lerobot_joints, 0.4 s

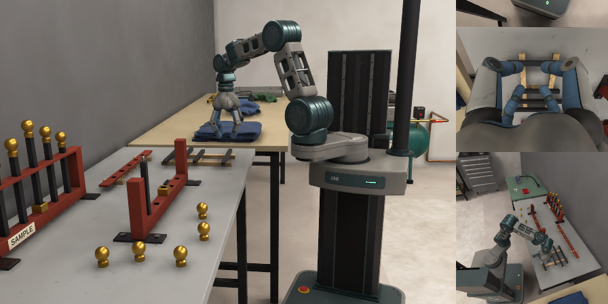R joints 36 79 18 97 -1 65 -85, 30 -452 112, 0 0 -100, 87 -49 1, 53, tips 0 -36 157, 36 0 157, 0 36 157, -36 0 157. Torso joints 533. Base. Camera 1462 195 452, -88 -40 -26, -40 91 -3
{"j1.pos": 36.3, "j2.pos": 78.9, "j3.pos": 17.9, "j4.pos": 97.2, "j5.pos": -0.7, "j6.pos": 64.8, "j7.pos": -85.3, "grip.pos": 33, "thumb_x.pos": 0.0, "thumb_y.pos": -35.7, "thumb_z.pos": 157.4, "index_x.pos": 35.8, "index_y.pos": 0.0, "index_z.pos": 157.1, "middle_x.pos": 0.0, "middle_y.pos": 36.1, "middle_z.pos": 156.9, "ring_x.pos": -35.7, "ring_y.pos": 0.0, "ring_z.pos": 157.1, "t1.pos": 532.8, "forward.pos": 0.0, "left.pos": 0.0, "turn_left.pos": 0.0}

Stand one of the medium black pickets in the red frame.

{"j1.pos": 39.6, "j2.pos": 78.1, "j3.pos": 23.6, "j4.pos": 98.3, "j5.pos": 0.3, "j6.pos": 58.2, "j7.pos": -88.6, "grip.pos": 33, "thumb_x.pos": 0.0, "thumb_y.pos": -36.2, "thumb_z.pos": 157.2, "index_x.pos": 36.4, "index_y.pos": 0.0, "index_z.pos": 157.1, "middle_x.pos": 0.0, "middle_y.pos": 36.0, "middle_z.pos": 156.9, "ring_x.pos": -36.8, "ring_y.pos": 0.0, "ring_z.pos": 157.0, "t1.pos": 532.8, "forward.pos": -0.1, "left.pos": 0.0, "turn_left.pos": 0.0}
